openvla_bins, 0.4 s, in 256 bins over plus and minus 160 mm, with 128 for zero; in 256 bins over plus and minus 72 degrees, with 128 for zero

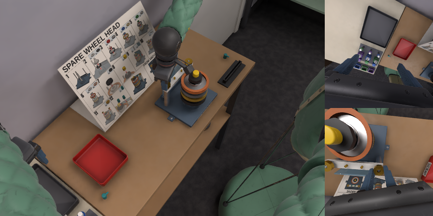R 14 -88 1115, 1 54 84, -33 80 -50, 27. L -324 173 744, 1 53 84, 47 -75 47, 110. Camera 1903, -1 -54 -84

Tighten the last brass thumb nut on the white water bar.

128 128 128 129 173 198 0 128 128 128 128 128 128 255
